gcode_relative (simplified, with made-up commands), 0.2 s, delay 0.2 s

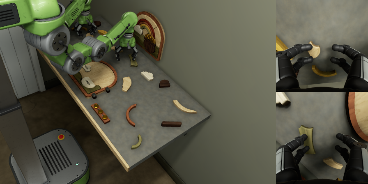R 592 12 51, -1 0 -100, -89 46 0, 74, tips 18 -45 147, 18 45 147, -18 45 146, -18 -45 147. L 507 356 35, -1 0 -100, -99 17 1, 44, tips 18 30 131, 18 -30 130, -18 -30 131, -18 30 131. Base. Camera -133 -926 984, 47 51 -72, 80 -59 10

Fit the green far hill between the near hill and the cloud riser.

T1 G91 G1 X-1.3 Y-0.1 Z1.0 A0.0 B0.0 C0.0 S74.3
T2 G91 G1 X-1.0 Y-0.2 Z0.6 A0.0 B0.0 C0.0 S44.1
M100 (base) 8.0 0.1 0.0
